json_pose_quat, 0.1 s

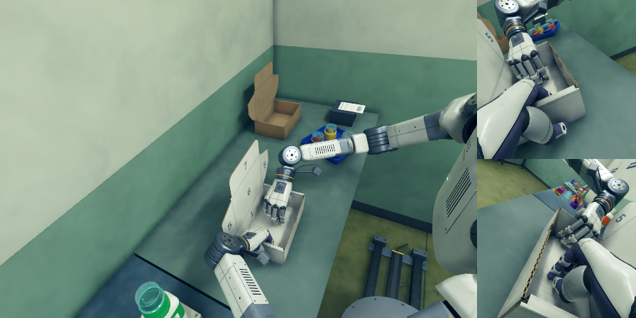R 498 -29 795, -6 25 -97, -5 97 25, 0, tips 12 44 118, 21 45 123, 4 48 123, -12 51 122, -27 53 110. L 481 108 801, -29 -15 -94, -8 99 -13, 13, tips 18 -32 124, 21 -56 125, 4 -63 124, -12 -64 121, -29 -62 109. Base. Camera 283 508 1564, 43 -64 -64, -87 -49 -9
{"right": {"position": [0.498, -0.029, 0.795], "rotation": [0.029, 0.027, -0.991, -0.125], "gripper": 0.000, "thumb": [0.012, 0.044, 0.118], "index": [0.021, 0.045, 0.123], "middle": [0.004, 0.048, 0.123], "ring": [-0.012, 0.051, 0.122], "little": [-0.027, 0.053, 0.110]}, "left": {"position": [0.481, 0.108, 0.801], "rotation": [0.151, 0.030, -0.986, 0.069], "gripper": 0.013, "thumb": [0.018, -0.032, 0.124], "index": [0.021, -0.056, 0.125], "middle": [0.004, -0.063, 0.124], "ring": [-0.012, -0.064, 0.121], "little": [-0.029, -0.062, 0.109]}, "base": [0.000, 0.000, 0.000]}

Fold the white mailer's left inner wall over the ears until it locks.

{"right": {"position": [0.499, -0.029, 0.784], "rotation": [0.040, 0.027, -0.992, -0.120], "thumb": [0.018, 0.077, 0.099], "index": [0.018, 0.027, 0.112], "middle": [0.005, 0.039, 0.119], "ring": [-0.012, 0.052, 0.122], "little": [-0.028, 0.053, 0.109]}, "left": {"position": [0.476, 0.116, 0.777], "rotation": [0.205, 0.049, -0.974, 0.078], "gripper": 0.000, "thumb": [0.016, -0.044, 0.120], "index": [0.020, -0.050, 0.123], "middle": [0.004, -0.061, 0.124], "ring": [-0.012, -0.063, 0.120], "little": [-0.027, -0.062, 0.109]}}
